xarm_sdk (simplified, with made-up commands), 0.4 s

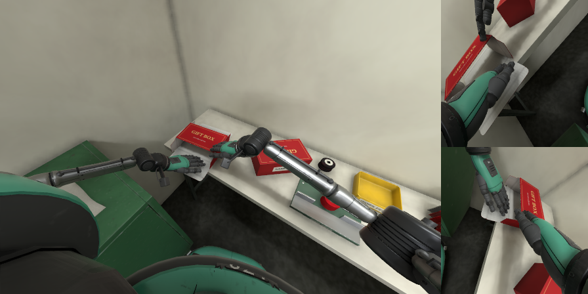R 437 86 862, -3 -5 -100, 57 82 -6, 30, tips 55 104 74, 27 144 97, 5 154 101, -17 145 97, -40 123 86. L 383 272 777, -3 2 -100, -81 59 4, 28, tips 55 -104 74, 27 -144 97, -1 -149 107, -18 -145 97, -40 -123 86. Base. Head 15 45. Camera 106 21 1354, 63 19 -75, 26 -96 -2
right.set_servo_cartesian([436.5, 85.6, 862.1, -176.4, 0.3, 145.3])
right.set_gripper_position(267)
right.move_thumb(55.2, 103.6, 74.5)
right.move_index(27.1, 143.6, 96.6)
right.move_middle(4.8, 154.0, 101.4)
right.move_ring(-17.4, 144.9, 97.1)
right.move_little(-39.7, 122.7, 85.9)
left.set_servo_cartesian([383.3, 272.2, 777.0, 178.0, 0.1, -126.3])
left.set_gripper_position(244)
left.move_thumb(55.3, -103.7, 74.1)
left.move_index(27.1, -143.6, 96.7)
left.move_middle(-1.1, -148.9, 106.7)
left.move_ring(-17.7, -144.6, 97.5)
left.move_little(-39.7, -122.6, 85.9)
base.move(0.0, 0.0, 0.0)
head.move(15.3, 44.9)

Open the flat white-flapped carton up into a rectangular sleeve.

right.set_servo_cartesian([432.9, 42.8, 858.9, -175.4, 0.1, 150.6])
right.set_gripper_position(247)
right.move_thumb(55.2, 103.7, 74.4)
right.move_index(26.3, 144.0, 97.2)
right.move_middle(5.5, 149.9, 105.8)
right.move_ring(-17.4, 144.5, 97.2)
right.move_little(-39.8, 123.4, 84.5)
left.set_servo_cartesian([357.0, 222.8, 769.5, 174.7, -0.6, -122.5])
left.set_gripper_position(113)
left.move_thumb(55.4, -103.8, 73.8)
left.move_index(27.0, -144.1, 96.4)
left.move_middle(9.0, -140.3, 114.5)
left.move_ring(-17.9, -144.5, 97.5)
left.move_little(-39.8, -123.4, 84.6)
base.move(0.0, -0.1, 0.0)
